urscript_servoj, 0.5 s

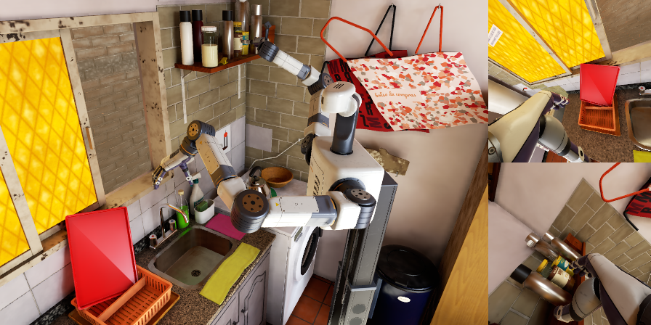R joints 29 127 9 100 41 -98 151, 311 -650 991, 68 -73 0, -73 -68 0, 78, tips 15 3 125, 21 98 126, 4 94 125, -12 94 121, -28 96 106. L joints 95 11 -66 76 55 -97 57, 642 -2 598, 0 0 -100, -100 0 0, 96, tips 15 12 123, 21 -106 124, 4 -106 125, -13 -107 122, -28 -104 102. Torso joints 940. Base. Camera 495 1033 1211, -9 -88 -46, -100 9 1
servoj([0.4990, 2.2178, 0.1556, 1.7423, 0.7127, -1.7098, 2.6350]) # right
rq_move(48) # right
set_thumb([0.015, 0.003, 0.125]) # right
set_index([0.021, 0.098, 0.126]) # right
set_middle([0.004, 0.094, 0.125]) # right
set_ring([-0.012, 0.094, 0.121]) # right
set_little([-0.028, 0.096, 0.106]) # right
servoj([1.6610, 0.1872, -1.1547, 1.3318, 0.9671, -1.6956, 0.9896]) # left
rq_move(0) # left
set_thumb([0.015, 0.012, 0.123]) # left
set_index([0.021, -0.106, 0.124]) # left
set_middle([0.004, -0.106, 0.125]) # left
set_ring([-0.013, -0.107, 0.122]) # left
set_little([-0.028, -0.104, 0.102]) # left
set_torso([0.940])
set_base([0.000, 0.000, 0.0000])

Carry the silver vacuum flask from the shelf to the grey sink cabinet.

servoj([0.1096, 2.2881, 0.2028, 1.4124, 0.6460, -1.7147, 2.7714]) # right
rq_move(73) # right
set_thumb([0.015, 0.007, 0.125]) # right
set_index([0.021, 0.093, 0.125]) # right
set_middle([0.004, 0.088, 0.125]) # right
set_ring([-0.012, 0.088, 0.121]) # right
set_little([-0.028, 0.090, 0.109]) # right
servoj([1.6611, 0.1894, -1.1538, 1.3366, 0.9678, -1.6974, 0.9914]) # left
set_base([0.000, 0.000, -0.0001])
